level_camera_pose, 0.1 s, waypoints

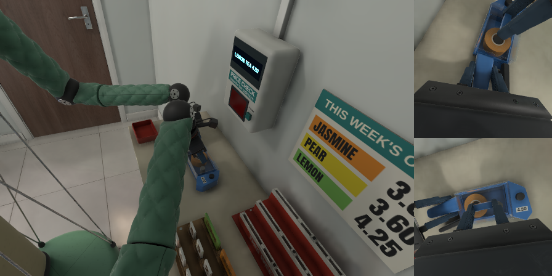R 20 551 517, 35 92 15, 41 -1 -91, 39. L -3 590 609, 36 73 -59, -86 0 -52, 35. Camera 1470, 5 67 74, 100 -8 0
R505638379535592515541499409039 L499647402536573441414500448035

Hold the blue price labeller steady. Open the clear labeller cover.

R505633379535592515541500409000 L499650402535575443415500448025
